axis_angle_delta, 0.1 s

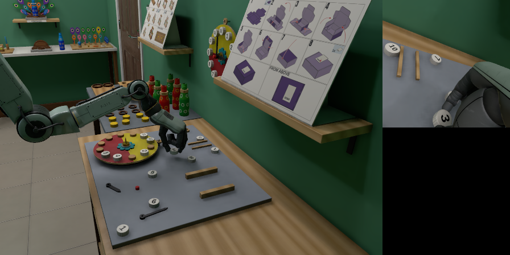R 551 -366 55, 0 0 -100, 38 -93 0, 12, tips 20 35 148, 21 80 150, 8 53 83, -14 49 75. Base. Camera -303 -932 610, 79 45 -42, 51 -86 2

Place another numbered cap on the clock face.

position: -0.6 0.6 2.5; rotation: 0.00 0.00 1.00 4.5; gripper: 0.0; thumb: 0.1 1.2 -0.3; index: 0.1 -1.2 -0.3; middle: 0.0 0.0 -0.4; ring: 0.0 0.1 -0.3
